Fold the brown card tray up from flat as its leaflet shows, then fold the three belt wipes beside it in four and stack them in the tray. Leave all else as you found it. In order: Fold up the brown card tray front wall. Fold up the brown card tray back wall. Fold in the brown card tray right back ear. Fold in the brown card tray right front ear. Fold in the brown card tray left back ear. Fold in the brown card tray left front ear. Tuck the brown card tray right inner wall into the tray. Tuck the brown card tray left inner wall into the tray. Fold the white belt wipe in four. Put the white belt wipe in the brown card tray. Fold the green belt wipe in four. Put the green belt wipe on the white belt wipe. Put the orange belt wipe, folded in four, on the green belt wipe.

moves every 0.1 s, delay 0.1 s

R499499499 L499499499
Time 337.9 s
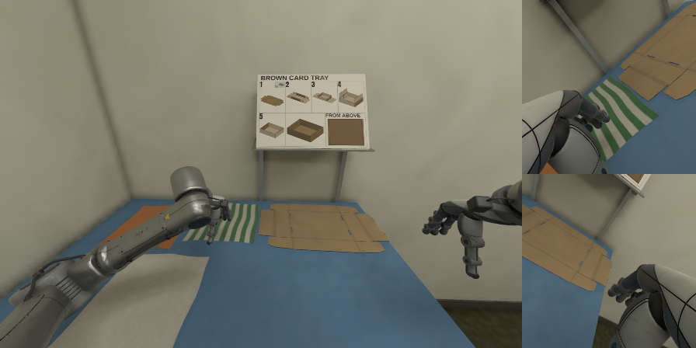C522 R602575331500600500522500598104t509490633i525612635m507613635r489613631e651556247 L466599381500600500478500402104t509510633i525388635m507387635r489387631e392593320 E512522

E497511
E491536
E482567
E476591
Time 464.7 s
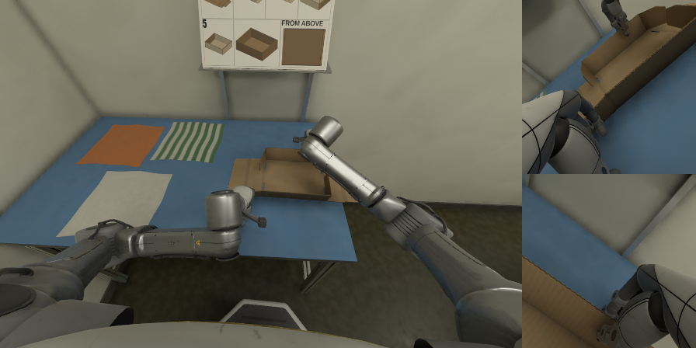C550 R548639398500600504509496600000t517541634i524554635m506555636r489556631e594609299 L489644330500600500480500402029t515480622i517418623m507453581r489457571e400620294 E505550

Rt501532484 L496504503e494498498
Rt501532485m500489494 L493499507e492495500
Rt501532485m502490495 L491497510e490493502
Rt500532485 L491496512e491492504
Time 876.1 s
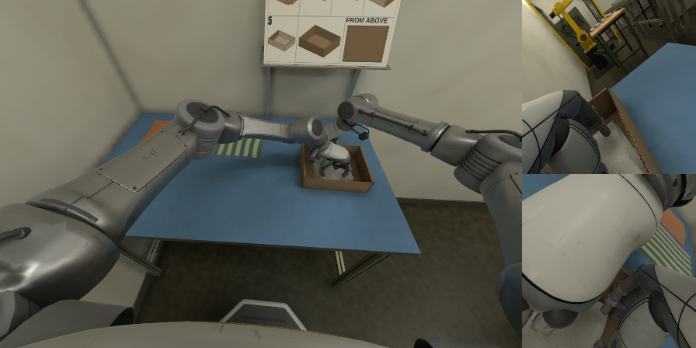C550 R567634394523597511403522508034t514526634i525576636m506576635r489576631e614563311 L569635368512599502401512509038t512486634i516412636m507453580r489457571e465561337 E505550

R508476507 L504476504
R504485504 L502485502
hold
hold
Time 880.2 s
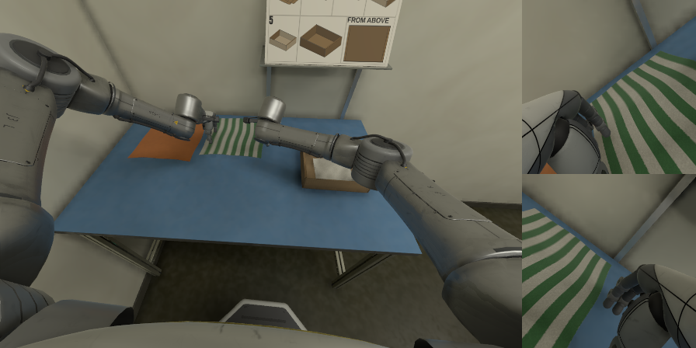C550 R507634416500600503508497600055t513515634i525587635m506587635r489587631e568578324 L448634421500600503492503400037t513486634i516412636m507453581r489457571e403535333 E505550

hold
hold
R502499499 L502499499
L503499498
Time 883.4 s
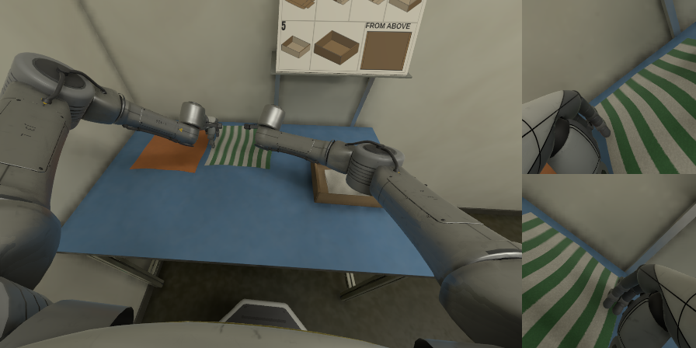C550 R508642417500600503508497600055t513515634i525587635m506587635r489587631e565582323 L449643422500600503492503400037t513486634i516412636m507453581r489457571e405542334 E505550

R501503499
hold
L501499499
hold
hold
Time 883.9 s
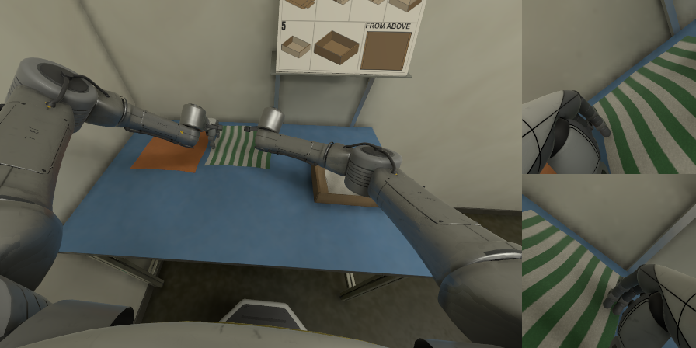C550 R508643418500600503508497600055t513515634i525587635m506587635r489587631e565583323 L449644422500600503492503400037t513486634i516412636m507453581r489457571e405543334 E505550

R502502498 L501502498
R502505498 L501505498
R501506498 L501506499
R501505498 L501505499
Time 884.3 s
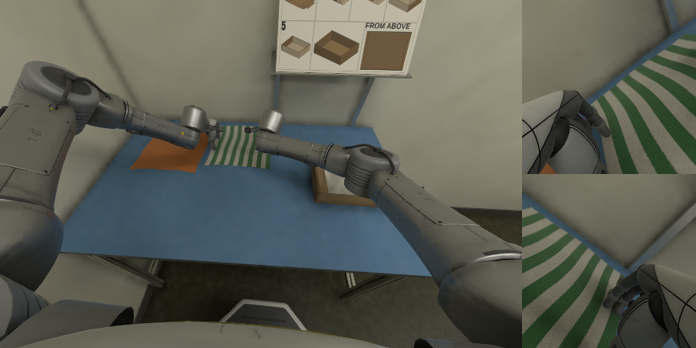C550 R508645417500600503508497600055t513515634i525587635m506587635r489587631e564584322 L449646422500600503492503400037t513486634i516412636m507453581r489457571e405545334 E505550

R501504498 L501504498
R501502499 L501502498
R500502499 L501502499
L501503499
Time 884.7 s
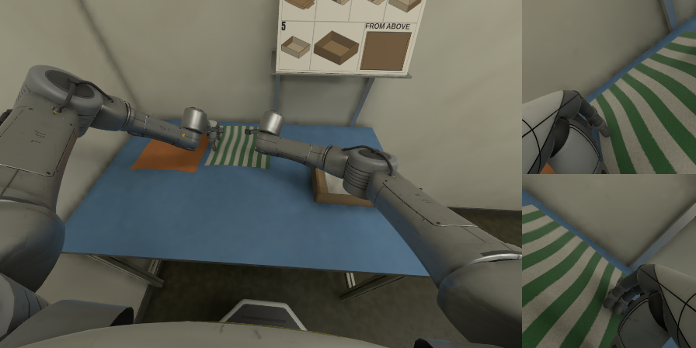C550 R508647418500600503508497600055t513515634i525587635m506587635r489587631e563584323 L449647423500600503492503400036t513485634i516412636m507453581r489457571e406546335 E505550

Lt500501500
Rt500499500
hold
L501502499501500500500
Lt500501500
hold
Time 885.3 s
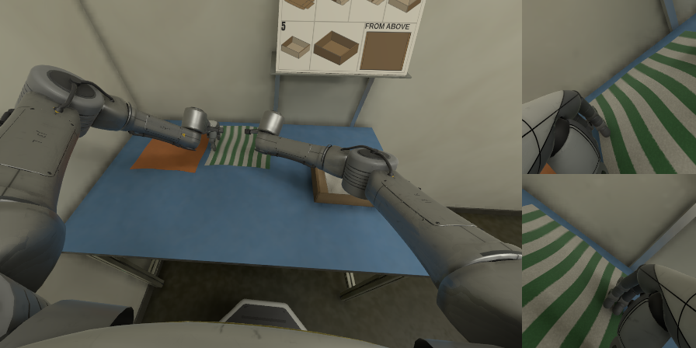C550 R508647418500600503508497600056t513515634i525587635m506587635r489587631e563584323 L449647423500600503492503400037t513486634i516412636m507453581r489457571e406546335 E505550

Rt500502500i500498500m500498500r500499500 Li500502500
R501502499t501505500i500495500m500495500r500495500 Lt501497500i500505500
R501502500 L501502500
R501502501i500495500m500495500r500495500 L501502501i500505500
R501502502t500501500i500495500m500495500r500495500 L501502502i500505500
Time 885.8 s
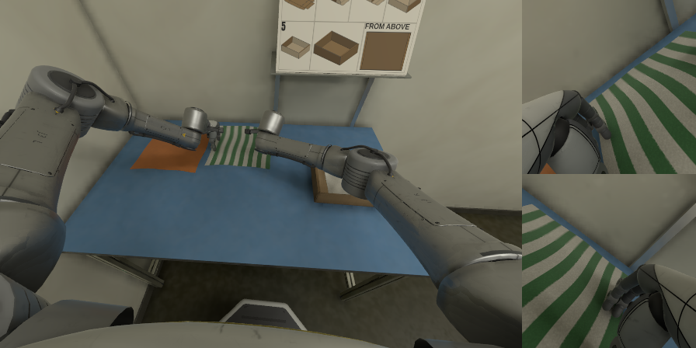C550 R508647418500600503508497600051t513515634i525582635m506582635r489582631e563584323 L449647423500600503492503400035t513486634i516418636m507453581r489457571e406547335 E505550

R501502502t500501500m500495500 L501502502i500506500
R501502502i500496500m500495500r500496500 L501502502i500506500
R501502502t500502500i500496500m500495500r500496500 L501502503t500499500i500506500
R501502502i500496500m500495500r500496500 L500502503t500499500i500506500
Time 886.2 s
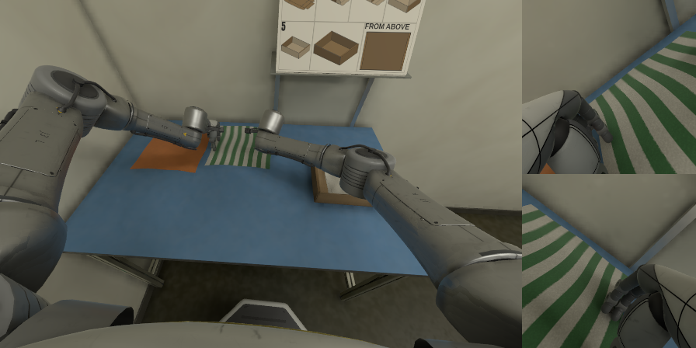C550 R508647419500600503508497600048t512511634i525576635m506575635r489576631e561584323 L449647424500600503492503400035t512490634i517425636m507453581r489457571e407547336 E505550

R501502503502500500500i500496500m500495500r500496500 L500502502502500500500t500498500i499506500
R502502503t501503500i500496500m500495500r500496500 L500502502t500498500i500506500
R502502502i500496500m500495500r500496500 L500502502i500507500
R502502503t501505500i500496500m500495500r500496500 L500503503t501497500i501507500
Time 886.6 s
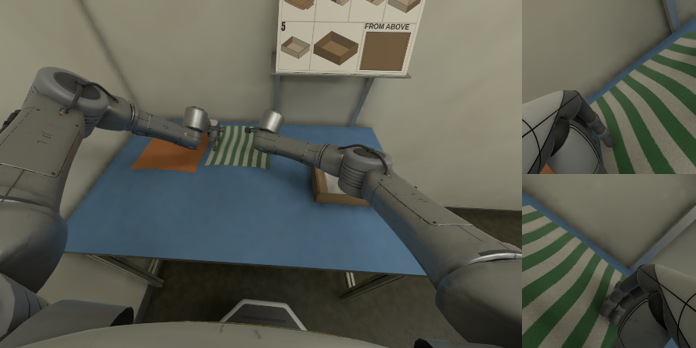C550 R508647421500600503508497600046t512508634i525571635m506569635r489571631e561584323 L449647425500600504492504400035t511493634i517432636m507453581r489457571e408547336 E505550

R502502503502500500500t501505500i500496500m500495500r500496500 L500502503t501497500i501507499
R502502503i500496500m500495500r500496500 L500502503i501507499
R502502502t501506500i500495500m500495500r500496500 L500502503i501507500
R502502503t501505500i500495500m500495500r500496500 L500502503502500500500
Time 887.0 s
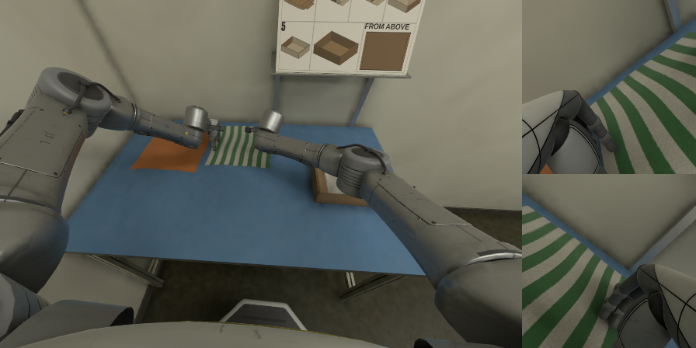C550 R508647422500600504508496600042t511506634i525565635m506563636r489566631e560583324 L449647427501600504492504400033t511495634i518440636m507453581r489457571e409548336 E505550

R502502503502500499500i500495500m500495500r500496500 L500502503t501496500i501505499
R502502503i500495500m500494500r500496500 L500503503i501506498
R502502503502500500500i500495500m500494499r500496500 L500503503502501500500e504507502
R502502503i500495500m500494499r500496500 L500503503i500502500
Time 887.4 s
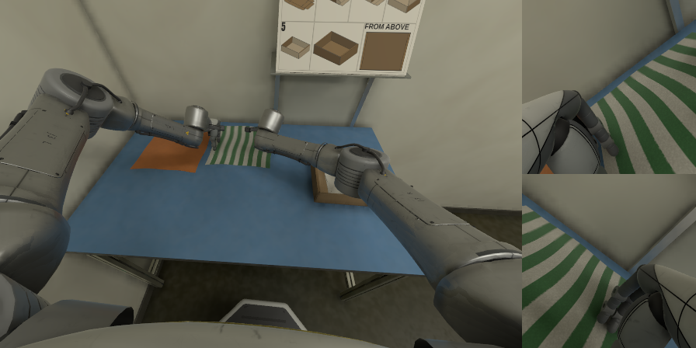C549 R508647423501600505508495600036t511506634i525559636m506556636r489561631e558583324 L449647428501600504492505400030t511497634i519447634m507453581r489457571e409548337 E505550

R502503503502500500500i500495500m500495500r500496500 L500503504t501495500
R502503503i500495499r500496500 L500503504502500500500t501495500i500501500
R502503503502500500500t502510500i500496499m501500500r500495500 L500503504t501487500i501505498m500500499
R502503504t503526498i498492497m500496498r500494500 L500503504t503470498i504520491m500500497r500500497
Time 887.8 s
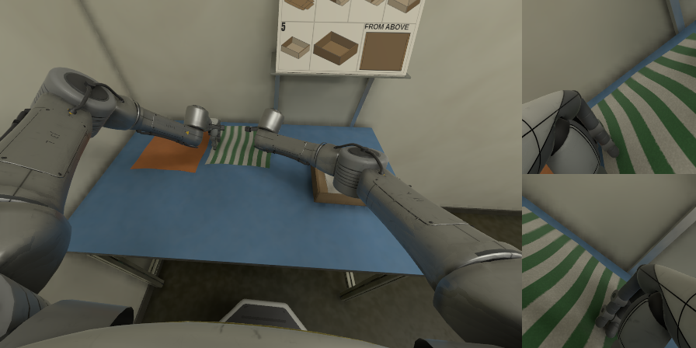C549 R508647424500600505508495600031t511505634i525553635m506551635r489555631e557583324 L450647429501600505492505400030t511497634i519449634m507453580r489457571e410548337 E505550

Rt504541494i496486494m499492496 Lt501488500i501506498m500500499r500500499
R502503501502500500500t506551487i494481490m499489493r500498500 Lt502472498i503514493m500500498r500500498
Rt500506500i501505502m501502501 Lt502483499i500499501m500500501r500500501
Rt501515498i499499500m501499500 Lt503467495i503512493m500500498r500499498
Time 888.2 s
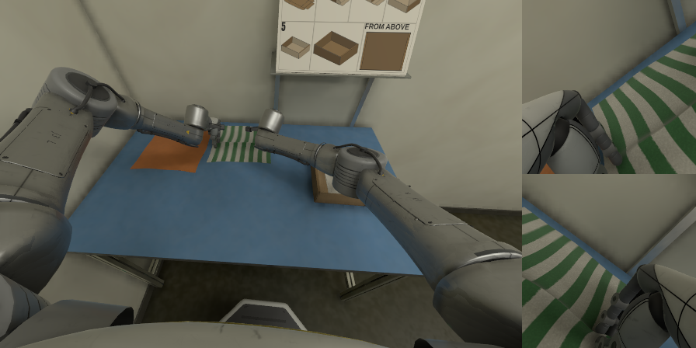C549 R508647424500600506508494599000t515530632i523545632m505547633r489551631e557583324 L449647429500600505492505400009t513483634i521464628m507453578r489457569e411548337 E505550

Rt503529491i497490495m500495497 L501503502502500500500t504458487i504519485m500500497r500500497
R501502500t504536486i495484491m499491495 Lt504462487r500500497
Rt504535485i496484491 L501502500t503468488m500500497r500500497
R501502500t504535485 Lt503467488m500500497r500500497
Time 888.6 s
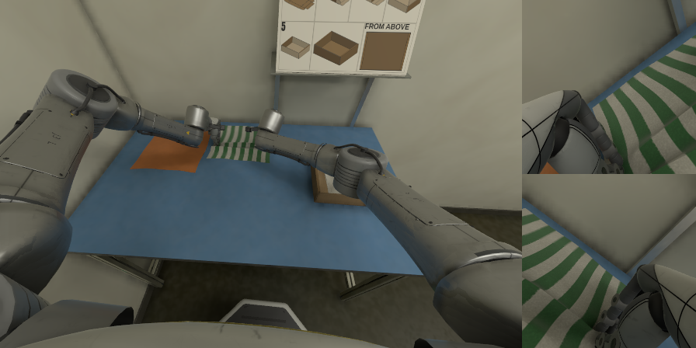C550 R508647424500600507508493599000t516533633i523546633m506548634r489551631e558583324 L450647430500600506492506401000t515471633i521464628m507453575r489456566e410549337 E505550

Rt504535485 Lt503467487m500500497r500499497
Rt504535485 Lt503467487m500500497r500499497
Rt504536485 Lt503467487m500500497
Rt504536484 Lt503467487m500500497r500499498
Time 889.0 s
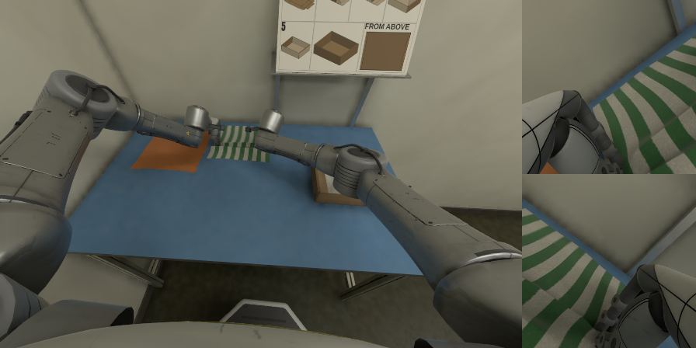C550 R508647424501600507508493599000t516534633i523546633m506548634r489551631e558583324 L450647430500600506492506401000t515471633i521464628m507453571r489455562e410549337 E505550

Rt504536485 Lt503468489i504518486
Rt504535484 L500500500t501478493i501504496m500500501r500500501
R501500499t504535484 L500497500t499498499i497474507m500500507r500501506
R501499499t504535484 L500494500t498513501i495454508r500502509
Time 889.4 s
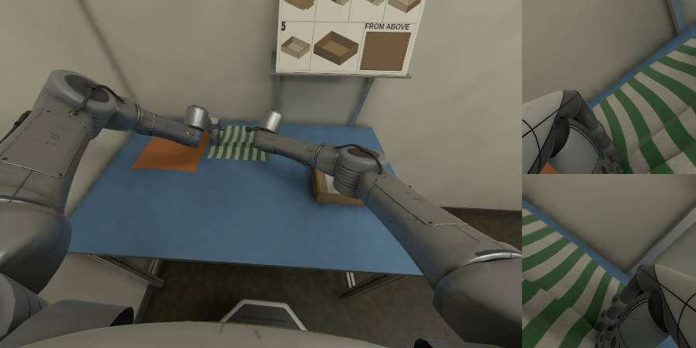C550 R508647424500600507508493599000t516535633i523547633m506548634r489551631e558583323 L450647429501600506492506401000t516468632i521458630m507453572r489455563e410549336 E505550

R502498499t504535484 L501491499t497519502i496458506m500500507r500502507
R502497498t504535484 L501491498501499500500t498515502i498473501m500500505r500501505
R501496498t504535484 L501494497t499505500i499491499m500500502r500500502
Rt504535484 L501495497501498500500m500500502
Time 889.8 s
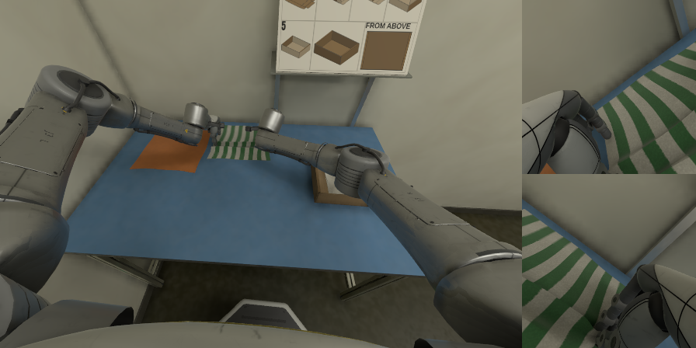C550 R508646424500600507508493599000t516535633i523547633m506548634r489551631e558583323 L449644429500600507493507401036t513485634i516414636m507453579r489457571e408547335 E505550

R501497499t504535484 L501494497501497500500m500500501
Rt504535484 L500495496500496500500
R501498498t504535484 L500495497500496500500
Rt504535484 L500494497501496500500
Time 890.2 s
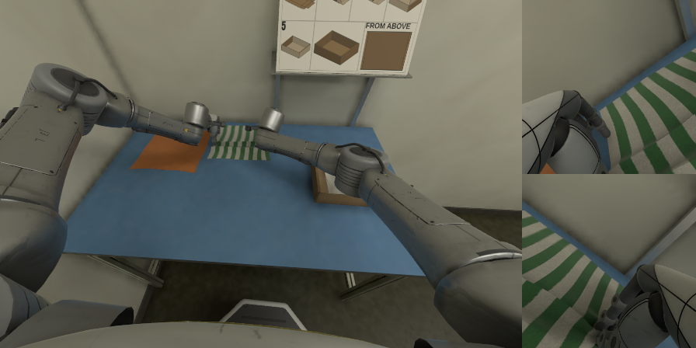C550 R508645424500600507508493599000t516535633i523547633m506548634r489551631e559583323 L449642428500600508498508400036t513485634i516414635m507453580r489457571e408545335 E505550

Rt504535484 L501494496501497500500
Rt504535484 L501494496500497500500
Rt504535484 L501494497500496500500
Rt504535484 L501494497501496500500
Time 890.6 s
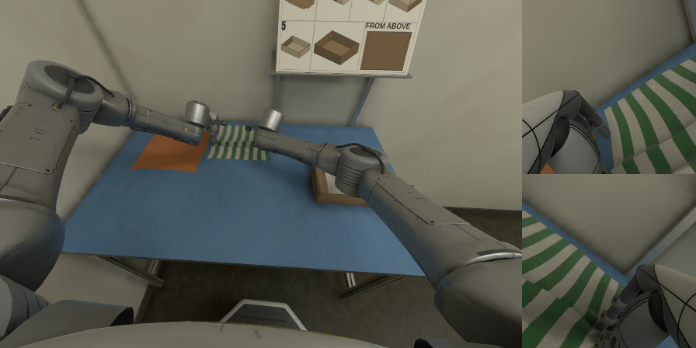C550 R508646424500600507508493599000t516535633i524547633m506548634r489551631e559583323 L449640427500600509503509400036t513485634i516414635m507453580r489457571e407544335 E505550

Rt504535484 L501494497501497500500
Rt504535484 L500495498500497500500
Rt504535484
Rt504535484 L501498498
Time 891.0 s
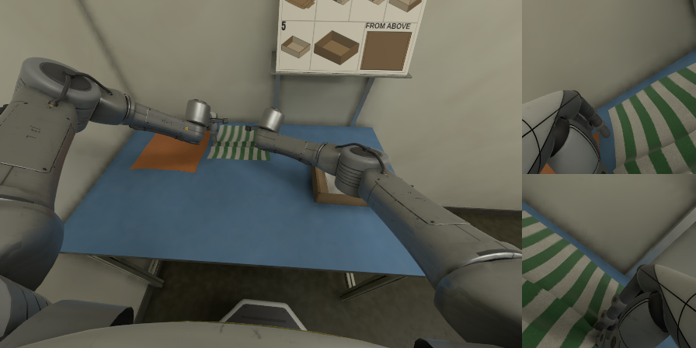C550 R508646424500600507508493599000t516535633i524547633m506548634r489551631e559583323 L449638427500600509507509401036t513485634i516414635m507453580r489457571e407543334 E505550

Rt504535484
Rt504535484
Rt504535484
Rt504535484 Lt500499500i500502500
Rt504535484 L500501497501500500500t500496500i500505500
Rt504535484 L500503496t501493500i500508500
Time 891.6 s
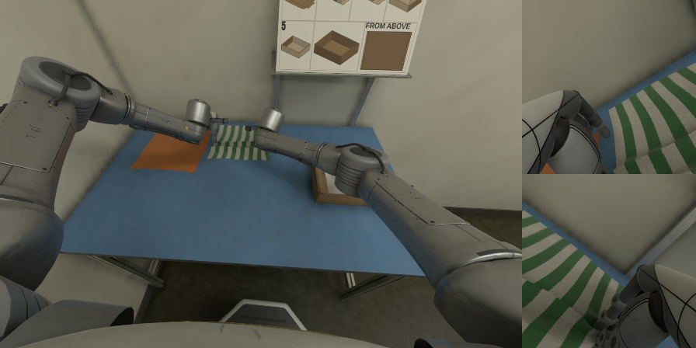C550 R508646424500600507508493599000t516535633i524547633m506548634r489551631e559583323 L449638427500600510507510401033t513484634i516416635m507453580r489457571e406543334 E505550

Rt504535484 L500504496t501490500i500510500
Rt504535484 L500504498t501491500i500505500e506504503
Rt504535484 L501505499t500499500i500505500
Rt504535484 L501504499t500499500
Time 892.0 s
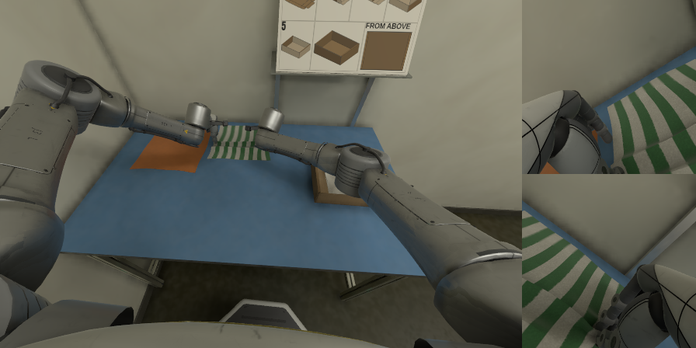C550 R508646424500600507508493599000t516535633i524547633m506548634r489551631e559583323 L449641426500600510507510401020t514474634i516424635m507453580r489457571e406545334 E505550

Rt504535484 L501504498
Rt504535484 L501505498t501487498i502512497m500500498r500500498
Rt504535484 L501505498t500499500i500501500m500499500r500499500
Rt504535484 L501505499t500498500i500503500m500500501r500499500
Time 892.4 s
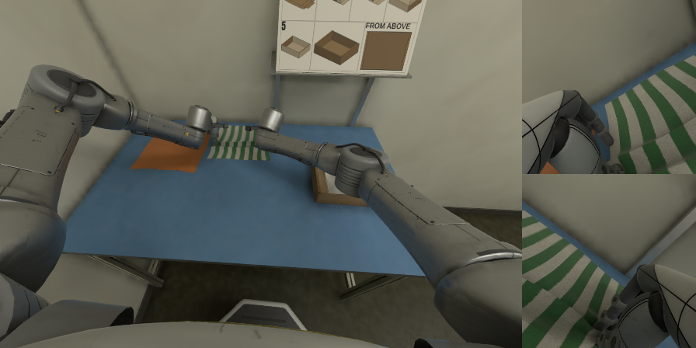C550 R508646424500600507508493599000t516535633i524547633m506548634r489551631e559583323 L449644426500600510507510401010t516468633i517432634m507453579r489457570e407547334 E505550

Rt504535484 L501504499t499504501i499494501m500500501r500500501
Rt504535484 L501504499
Rt504535484 L500504498
Rt504535484 L500504498
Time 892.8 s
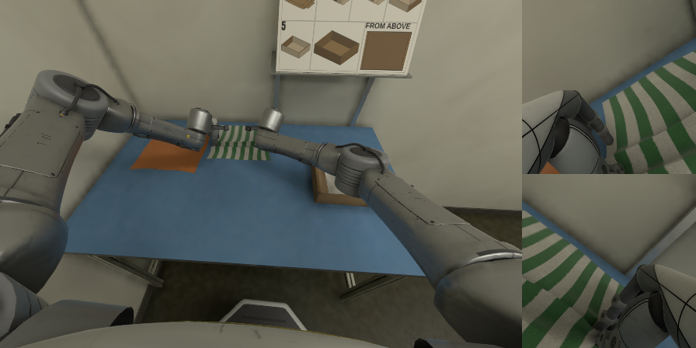C550 R508646424500600507508493599000t516535633i524547633m506548634r489551631e559583323 L449646426500600510507510401016t515472634i517427635m507453580r489456571e407549334 E505550

Rt504535484 L500502499
Rt504535484 L500501499
Rt504535484
Rt504535484
Rt504535484
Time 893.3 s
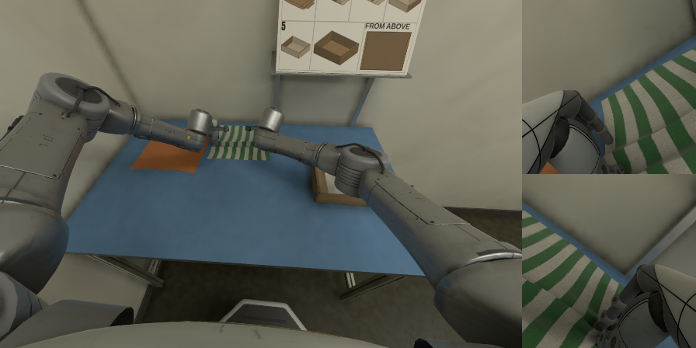C550 R508646424500600507508493599000t516535633i524547633m506548634r489551631e558583323 L449646426500600510507510401017t515472634i517426635m507453580r489456571e407550335 E505550

Rt504535484
Rt504535484
Rt504535484 L501502499499501501500
Rt504535484 L501502499497503501500
Rt504535484 L501501500496504500500
Rt504535484 L500501500496504500500
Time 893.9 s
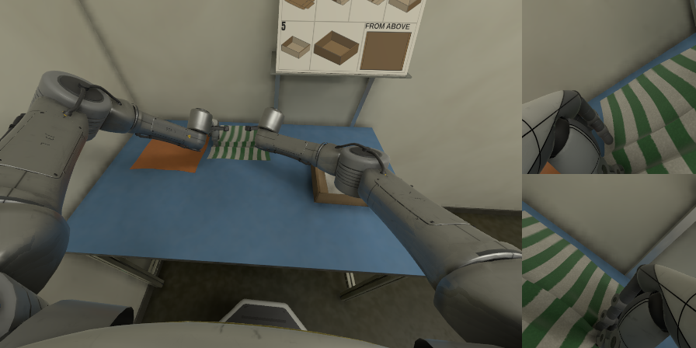C550 R508646424500600507508493599000t516535633i524547633m506548634r489551631e558583323 L449647426500600506505506400016t515472634i517426635m507453580r489456571e409548336 E505550

Rt504535484 Lt500501501
Rt504535484 L500500499
Rt504535484
Rt504535484
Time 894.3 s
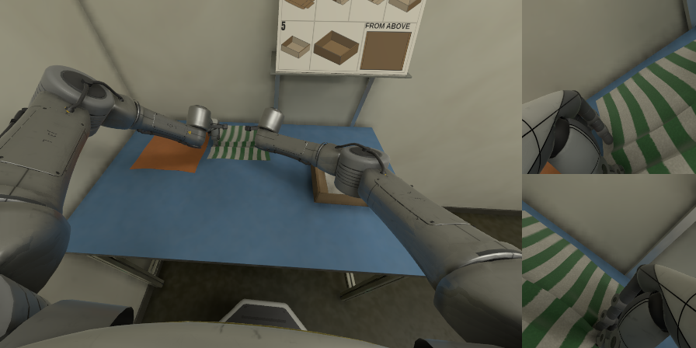C550 R508646424500600507508493599000t516535633i524547633m506548634r489551631e558583323 L449647426500600504502504400017t515472635i517426635m507453580r489456571e410547336 E505550

Rt504535484 Lt501497500
Rt504535484 L500501499499500500500t501494500i500503501
Rt504535484 L500500499498500500500i500503500
Rt504535484 Lt501493499i500505500
Rt504535484 Lt501492499i500506500
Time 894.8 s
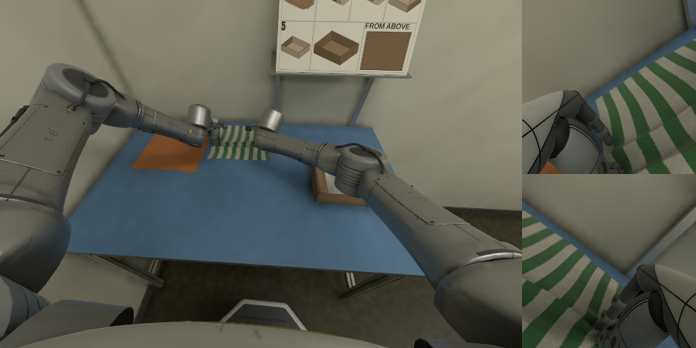C550 R508646424500600507508493599000t516535633i524547633m506548634r489551631e558583323 L449647426500600501502501400012t515470635i517429635m507453580r489456571e411546336 E505550

Rt504535484 L500500499t501497499
Rt504535484 Li500506500
Rt504535484 Li501507500
Rt504535484 Li501508499
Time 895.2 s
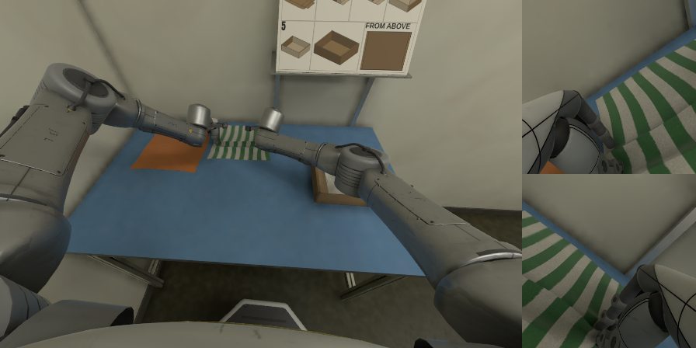C550 R508646424500600507508493599000t516535633i524547633m506548634r489551631e558583323 L449647427500600502502502400007t516466634i517434637m507453580r489456571e411546336 E505550

Rt504535484 Lt500501500i501509499
Rt504535484 Li501509499
Rt504535484 Li501508499
Rt504535484 Li501508498
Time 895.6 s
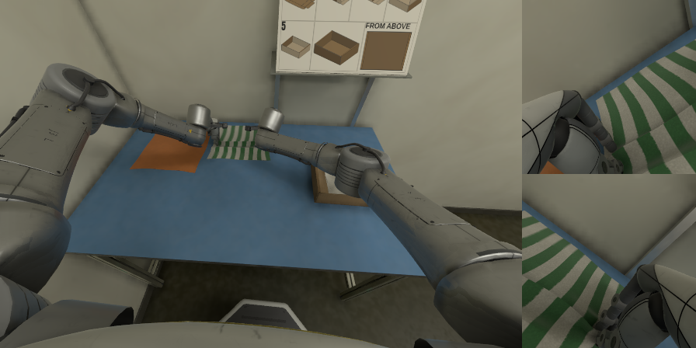C550 R508646424500600507508493599000t516535633i524547633m506548634r489551631e559583323 L449647427500600502502502400003t516467634i518442636m507453580r489456571e411546336 E505550

Rt504535484 Li501506498
Rt504535484 Lt500493498i501508497
Rt504535484 Lt502479493i504520491m500500497r500500497
Rt504535484 Lt504467486i507530483
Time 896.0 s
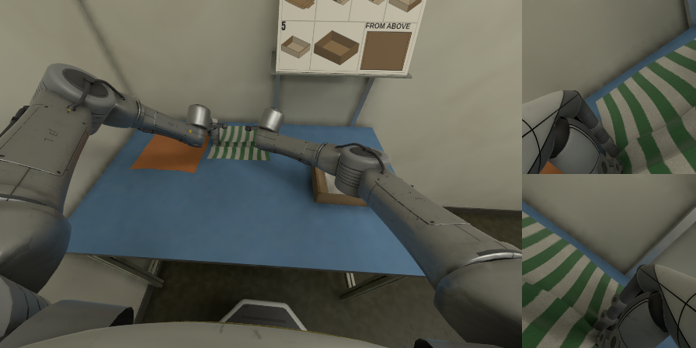C550 R508646424500600507508493599000t516535633i524547633m506548634r489551631e559583323 L449647426500600502502502400000t516464633i519448634m507453579r489456571e411546336 E505550

Rt504535484 Lt504464483i507533479m500500496r500500497
Rt504535484 Lt504464483m500500497r500500497
Rt504535484 Lt504464483i507533479m500500497r500500497
Rt504535484 Lt504464483i507534479m500500497r500500497
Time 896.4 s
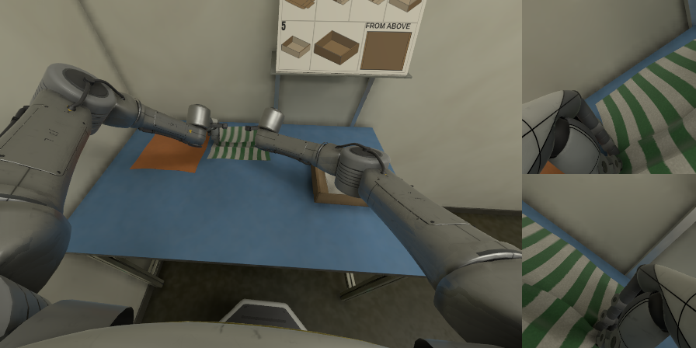C550 R508646424500600507508493599000t516535633i524547633m506548634r489551631e559583323 L449647426500600502502502400000t516463633i519449634m507453575r489456566e411546336 E505550

Rt504535484 Lt504463483m500500497r500499497
Rt504535484 Lt504463483i507534478m500500497r500499497
Rt504535484 Lt505460481i508536476m500500497r500499497
R501498498t504535484 L501499498t505460481m500500497
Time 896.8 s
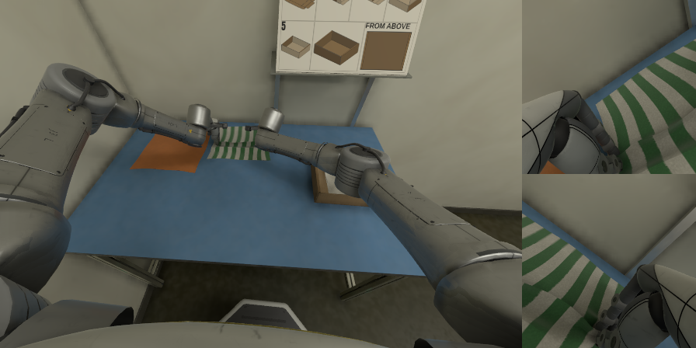C550 R508646424500600507508493599000t516535633i524547633m506548634r489551631e559583323 L449647426500600502502502400000t516464634i519449634m507453571r489455562e411546336 E505550

R500492496t504535484 L500493497500501500500t505460481m500499497r500499498
R500485494499500500500t504535484e504490504 L500485496500502500500t505460481
R500477491498500500500t504535484 L500476494501503500500t505460481m500499499r500498499
R500472488497500500500t504534484 L501471491502504500500t505460481e493477496
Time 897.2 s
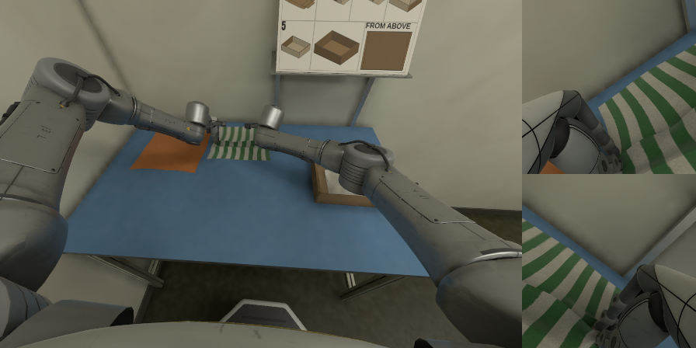C550 R508640422501600506509494599000t516535633i524548633m506548634r489551631e562580324 L449642425500600502499502400000t516463634i519449634m507452568r489454560e408542335 E505550

R500470486497500500500t504534484 L500469490501504500500t505460481e494475496
R501470485t504534484 L501469488499503500500t505460481e495476496
R502471484498500500500t504534484 L501471486498502500500t505460481e492480494
R503473483497500501500t504534484 L501472484498502501500t505460481e490481492
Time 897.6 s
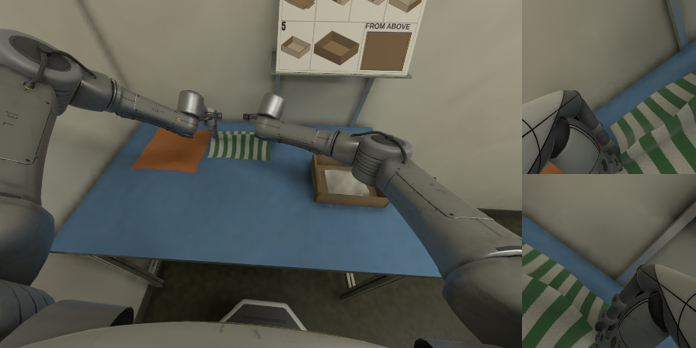C550 R508628416501600503509497600000t516535633i524547633m506548634r489551631e570575325 L449629421500600503495503400000t516463634i519449634m507452568r489453560e403531332 E505550

R503474482t504534484 L502473481498502501500t505460481
R503475480498500500500t504534484 L503475479498502500500t505460481
R504478476t504534484 L504478477498502500500t505460481
R505481474498500500500t504534484 L505480474497501500500t505460481
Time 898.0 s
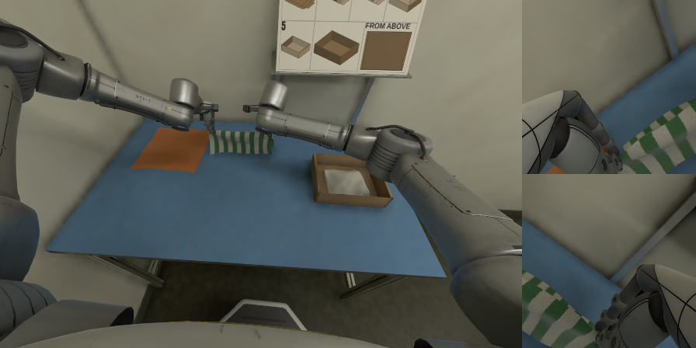C550 R509618408500600501509499600000t516535633i524548633m506548634r489551631e577572325 L450618413500600501492501400000t516463634i519449634m507452568r489453560e397522327 E505550

R505484473497500500500t504534484 L505484472t505460481
R505487471497499500500t504534484 L505486471498500500500t505460481
R505489470497500500500t504534484e515497497 L505488471498500501500t505460481e496486493
R505489470497500500500t504534484e514496497 L506489470497500501500t505460481e497486493
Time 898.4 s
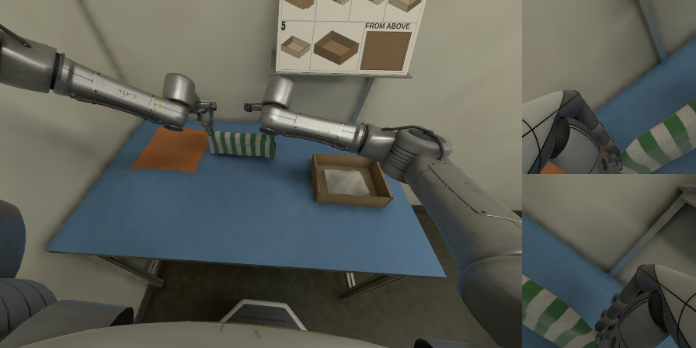C550 R511612396500600498509502600000t516535633i524548633m506548634r489551631e585571323 L452612401500600499492499400000t516463634i519449634m507452568r489453560e393516323 E505550

R506489470t504534484e513498497 L506490470t505460481e496489493
R506491470498500500500t504534484e513500496 L506490470498500500500t505461481e494490492
R506493469497500500500t504534484 L506492469498500500500t505461481e495491493
R506494469497500500500t504534484 L506494469497500500500t505461481
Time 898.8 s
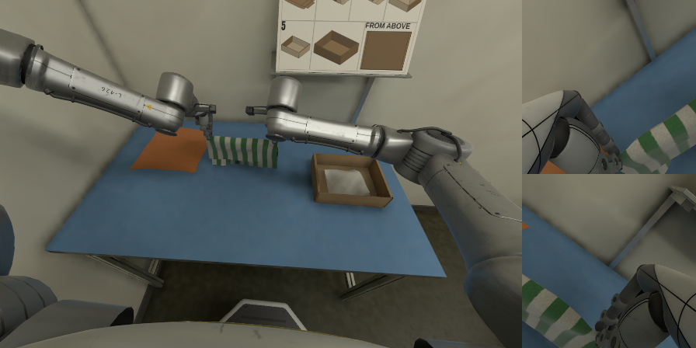C550 R513609383499600496508504600000t516535633i524548633m506548634r489551631e592571321 L454608388500600496492496400000t516463634i519449634m507452568r489453560e389512318 E505550

R506495469t504534484 L506496469t505461481
R506497469498500500500t504534484 L506497469498500501500t505461481
R505499469497500500500t504534484 L506498469498501501500t505461481
R506500469t504534484 L506499469498501500500t505461481
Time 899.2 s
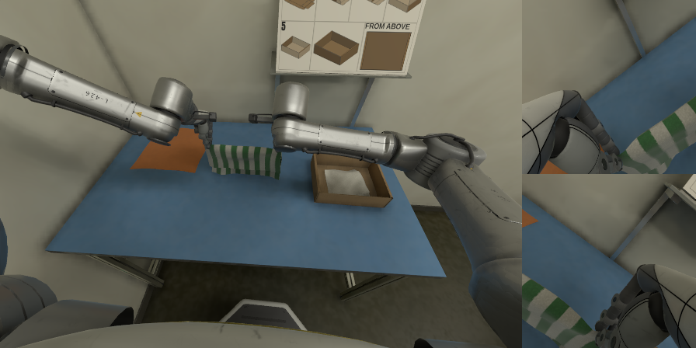C550 R515607370499600494509506599000t516536633i524548633m506548634r489551631e597573319 L456607375499600494492494401000t516463634i519449634m507452568r489453560e385510315 E505550

R506500468498500500500t504534484 L506499468498500500500t505461481e498497497
R506499468498500500500t504534484 L506499468498500500500t505461481e499496497
R506500468497500500500t504534484e510497496 L507499469498500500500t505461481
R506500470t504534484e511485499 L506500470497500500500t505461481
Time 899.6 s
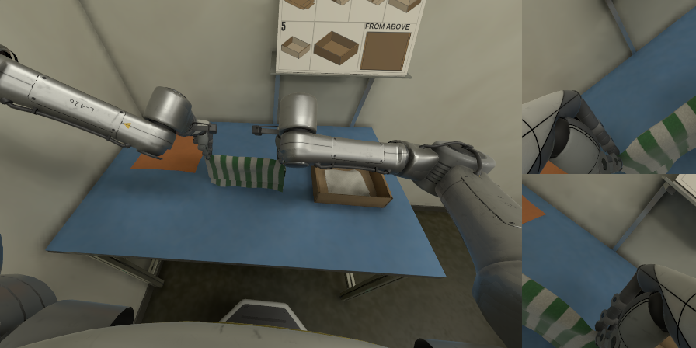C550 R517607357499600492509508599000t516536633i524548633m506548634r489551631e601574316 L458607362500600492491492401000t516463634i519449634m507452568r489453560e383509313 E505550

R504499476498500499500t504534484e509487500 L504500476t505461481
R503500483t504534484e505496499 L503500483t505461481
R502499491t504534484 L502500491t505461481
Rt504534484 Lt505461481
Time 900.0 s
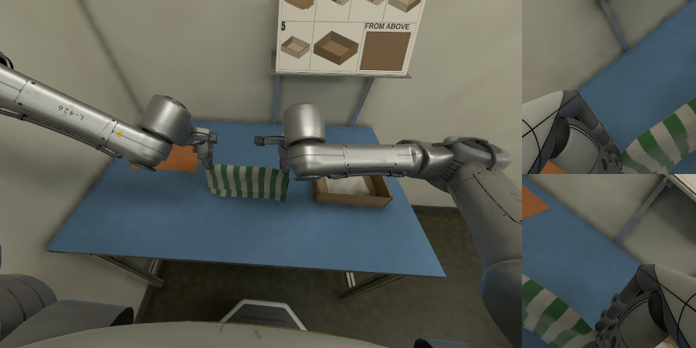C550 R519608350499600490509510599000t516536633i524548633m506548634r489551631e604571316 L459607354499600490492490401000t516463634i519449634m507452568r489453560e383509313 E505550

Rt504534484 L501499498t505461481
Rt504534484 Lt505461481
Rt504534484 Lt505461481
Rt504534484 Lt505461481
